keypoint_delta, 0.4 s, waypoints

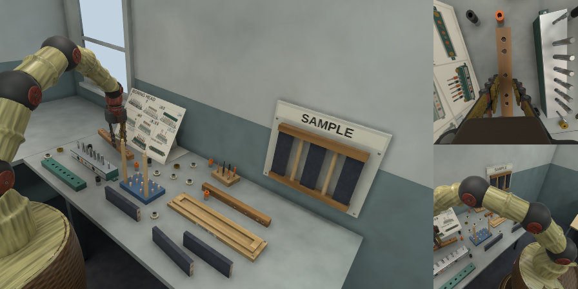R -432 729 1272, 1 100 1, -73 1 -68, 31. Base. Camera 812, 4 48 88, 100 -9 0

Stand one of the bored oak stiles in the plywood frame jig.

R551432447478499486524499527 B500500500
